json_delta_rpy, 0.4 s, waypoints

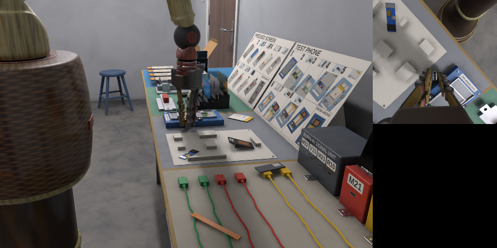R 486 142 833, -1 0 -100, -79 61 0, 20. Camera 377 -912 1217, 10 93 -35, 99 -10 0

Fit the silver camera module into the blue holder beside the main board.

{"arm": {"position": {"x": 0.4, "y": 0.2, "z": -12.2}, "rotation": {"roll": 0.1, "pitch": -0.2, "yaw": 0.0}}}
